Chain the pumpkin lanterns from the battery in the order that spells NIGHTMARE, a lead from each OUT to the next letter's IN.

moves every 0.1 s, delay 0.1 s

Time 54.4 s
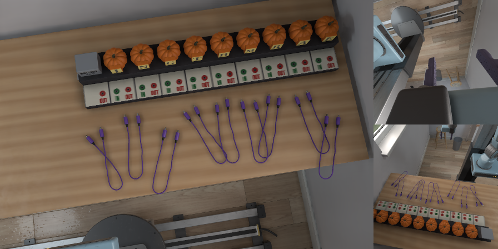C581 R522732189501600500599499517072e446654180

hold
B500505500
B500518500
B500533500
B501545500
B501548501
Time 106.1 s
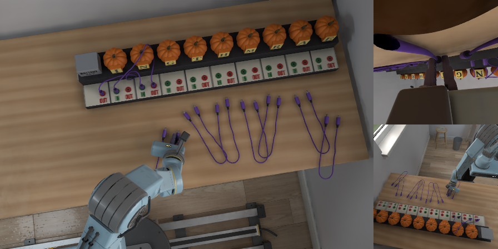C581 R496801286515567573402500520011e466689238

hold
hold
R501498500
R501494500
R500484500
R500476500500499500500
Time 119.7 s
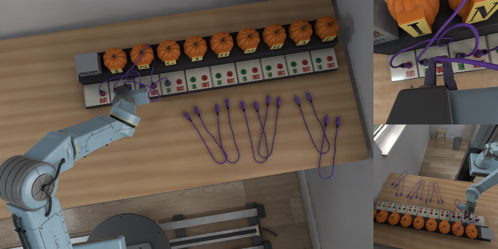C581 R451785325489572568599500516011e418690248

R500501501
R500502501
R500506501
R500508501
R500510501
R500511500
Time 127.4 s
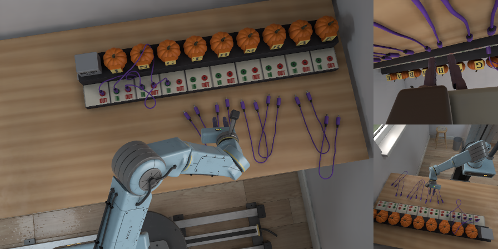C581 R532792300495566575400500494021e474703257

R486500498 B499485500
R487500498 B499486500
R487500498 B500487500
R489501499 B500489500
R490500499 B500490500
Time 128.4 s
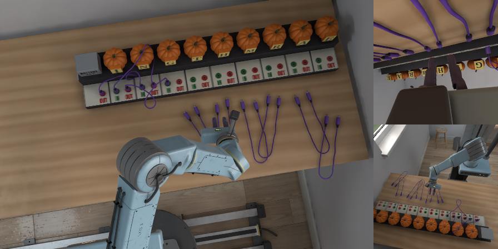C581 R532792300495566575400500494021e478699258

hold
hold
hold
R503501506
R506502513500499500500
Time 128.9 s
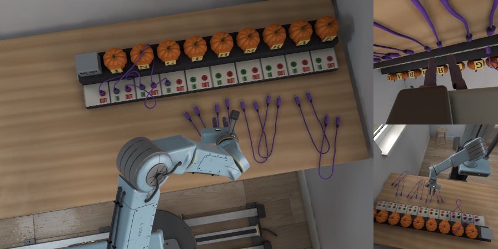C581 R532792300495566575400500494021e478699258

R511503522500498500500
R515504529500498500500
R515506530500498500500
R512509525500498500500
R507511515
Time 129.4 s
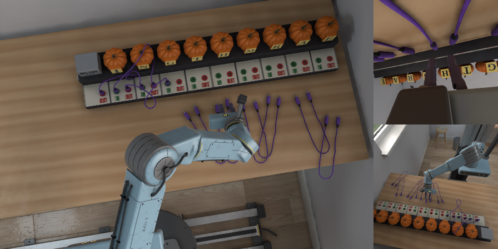C581 R539794313492567574400500490021e481706262

R503512507
R501511501
R500509500
R500506500
R500504500
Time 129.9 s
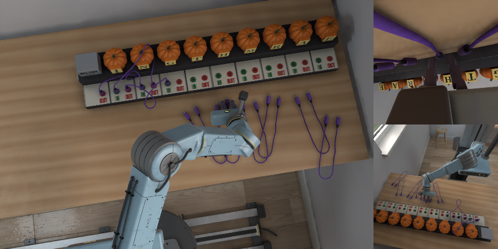C581 R540800316492567574401500490021e484712264

R500504500
R500504500
hold
hold
R500501500500500500478
hold
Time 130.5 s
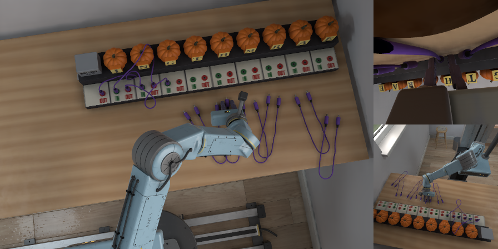C581 R540801316492566574401500490021e484713264

hold
hold
hold
hold
hold
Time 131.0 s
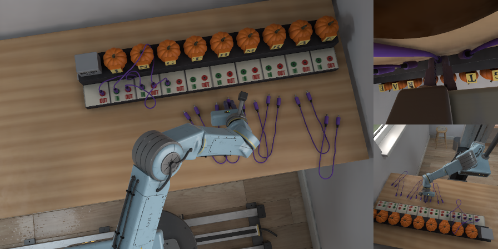C581 R540801316492566574401500490011e484713264

hold
R500499500
R499497499499499499500
R496493496500497500500
R492490492500495500500
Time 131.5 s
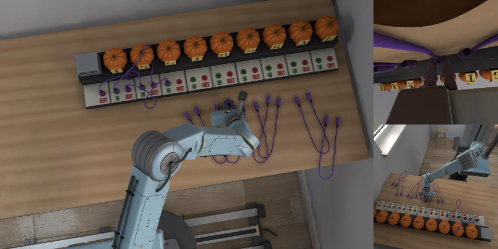C581 R539800316491567574401500488011e484713264

R486490486500491500500
R480492481500487500500
R478495478500486500500
R477498476500485500500e504489493
R475500475500484501500
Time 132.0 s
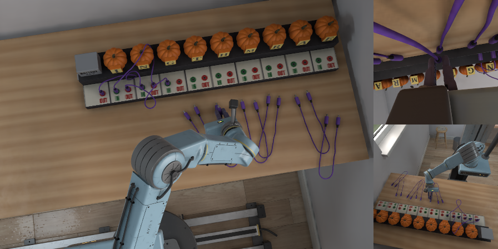C581 R530796307477567571405500469011e485705260

R477501476500485501500
R479504478500486500500
R480506481500487500500
R487507487499491500500
R493507492499495500500
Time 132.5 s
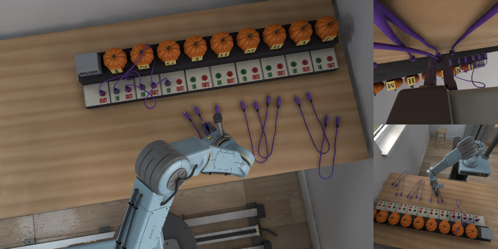C581 R519798295460567563416500446011e488701257

R497506497
R499504499500500500514
R500502500500500500508
hold
hold
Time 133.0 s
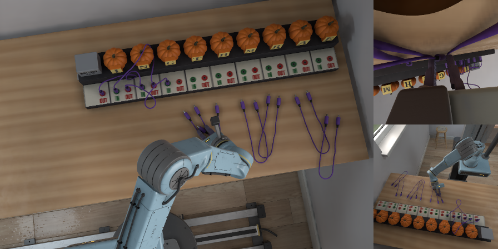C581 R518800294458567561417500444019e489702257

hold
R501500501
hold
R501500501
hold
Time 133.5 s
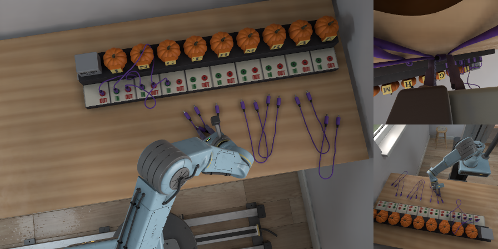C581 R518800294458567561417500444019e489702257

hold
hold
hold
hold
R499499500500495500500
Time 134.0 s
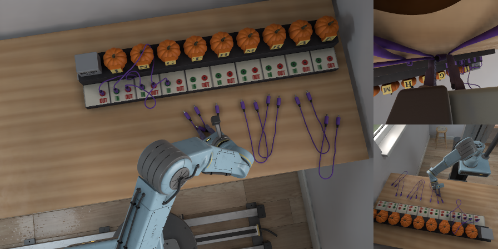C581 R518800294458567561417500444019e489702257

R498499500500489501500
R498499501501483501500
R498500501501479500500
R498500501500481500500
R498501501500485500480
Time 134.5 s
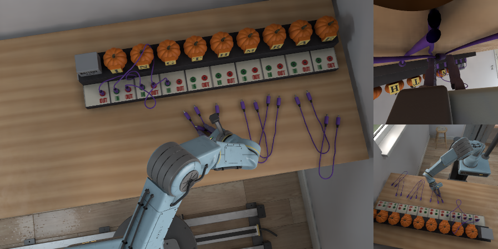C581 R517800294443567548435500424019e494704256

R499501500500492500500
hold
hold
hold
hold
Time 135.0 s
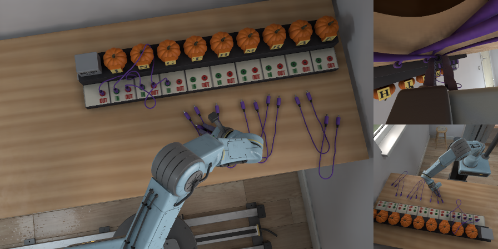C581 R517800295439567542443500418011e497705256

hold
hold
R500498500
R500496501
R502493502500502500500
R506491505500506500500
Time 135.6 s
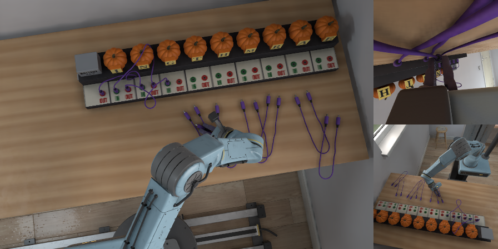C581 R517799295439567542443500418011e496705256

R512490510500511500500
R517491514500516500500
R521494517500520500500
R523498518500522500500e490505507
R523500518500522500500e488508509
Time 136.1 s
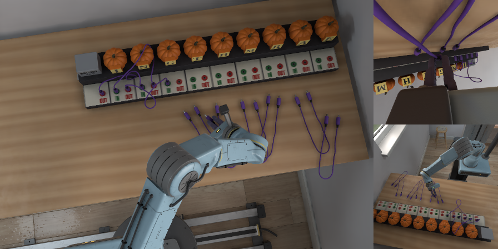C581 R525795302452567557423500436011e494703256

R523501519500523500500
R523502519500523499500
R523504518500522499500
R520506515500519500500
R516508512500515500500
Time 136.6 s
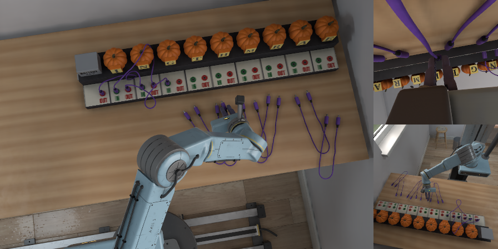C581 R537796311479567571404500472011e488708261

R510509508500510499500
R505509504500506499500
R502507500
R500505500500500500515
R500502500500500500510
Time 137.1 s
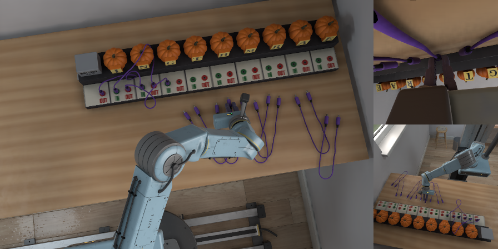C581 R541800314488567574401500484011e486713264

hold
hold
hold
R501500500
R502500500
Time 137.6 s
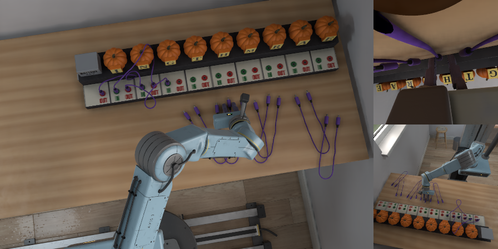C581 R541800314489567574401500485021e486713264

R502497496
R502494491
R502488484500501500500
R501485479500503500500
R495484476500503500500
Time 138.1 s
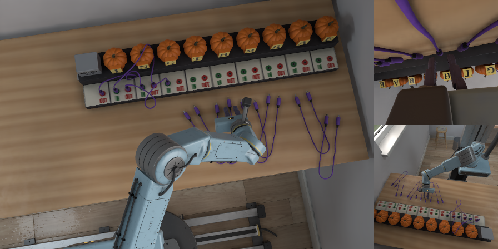C581 R542796309489567574401500486021e487710262

R488487478500502500500
R482492485500502500500
R480497492500503500500e482491500
R483500497e484496502
R489500498
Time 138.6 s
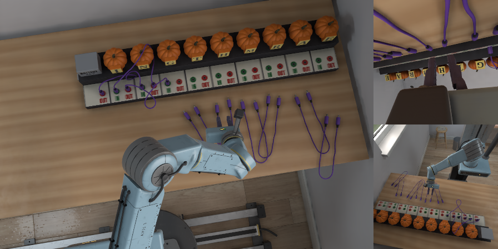C581 R534792301493567574400500491021e481701259

R495500499
hold
hold
hold
R500501501
R499503504
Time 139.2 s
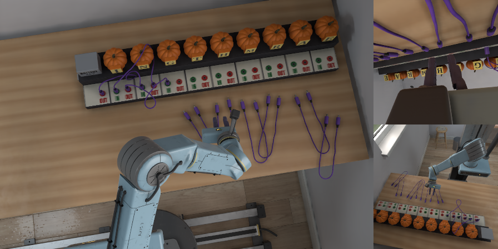C581 R532792300493567574400500491021e478700259

R498506509499500500500
R498509512
R498511514
R498513513
R498513514
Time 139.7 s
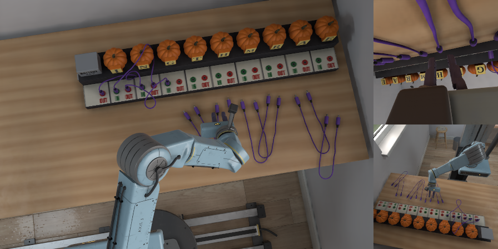C581 R531796306493567574400500491021e477704261

R499512513
R499508509
R499505505
R500503502
R500503501
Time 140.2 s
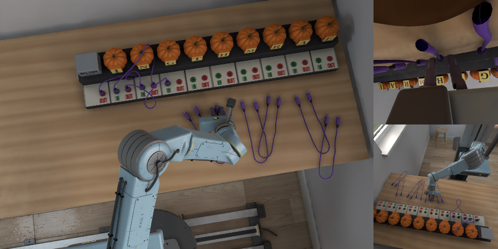C581 R531801311493567574400500491021e477709264

hold
R500502500
R500502500500500501478
hold
R500502500499500500500
hold
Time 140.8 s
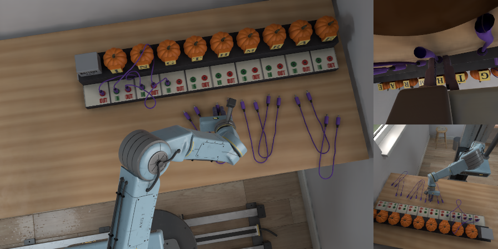C581 R531801311493567574400499491012e477710264

hold
hold
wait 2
R500500500
R500497499
R498493497500497500500
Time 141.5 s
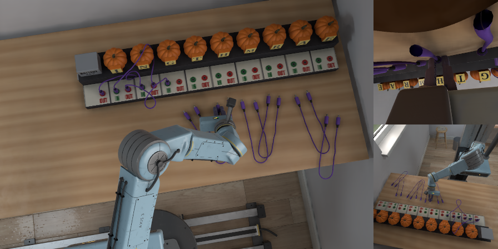C581 R531801311493567574400500491011e477710264

R495490494500494500500
R491491490500489500500
R487492487500485500500
R486495484500483501500
R485498484500483501500
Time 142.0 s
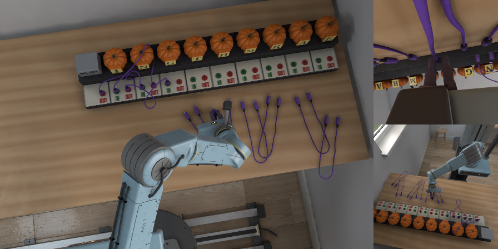C581 R526796306480567571404500473011e480704261

R485500483501482500500
R484501483500482500500
R486503485500484501500e510499496
R488505487500486501500e509502498
R491507491500490500500e507504500
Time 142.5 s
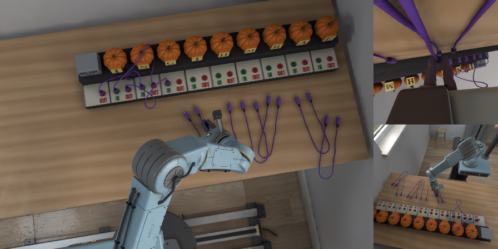C581 R518797297459567562417500445011e486701257

R496507495500494500500
R498506498
R500504499500499500515
R500502500500500500509
hold
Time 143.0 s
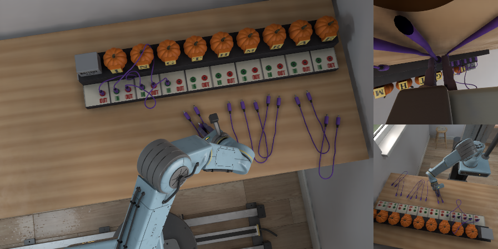C581 R517800295454567558421500438014e489703258

hold
hold
hold
R501500501
hold
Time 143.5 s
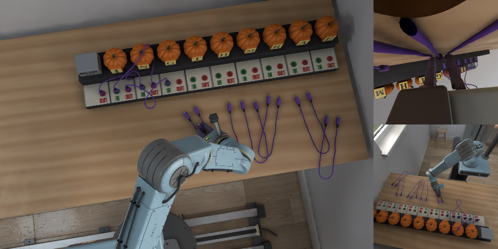C581 R517800295454567558421500438020e489703258

hold
hold
R500498501500501500500
R501495503500503500500
R502490505500505500500
R503487507500507500500
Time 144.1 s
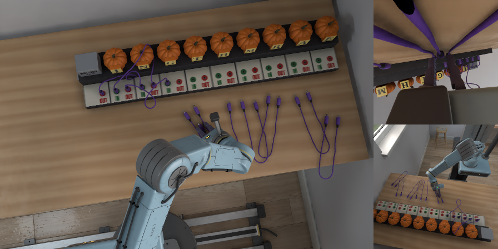C581 R517799296456567560419499441020e488703258

R503485508500508500500
R503485508500508500500
R502489506500506500500
R502493504
R501497502500501500500
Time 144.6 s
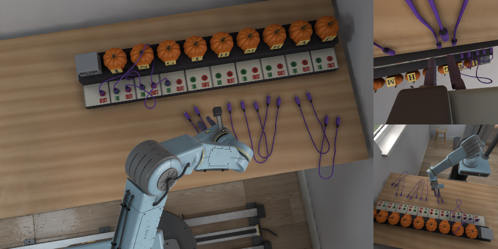C581 R519792300463567565413499451020e483698256

hold
hold
R499501501500501499500
R497503504
R494506508
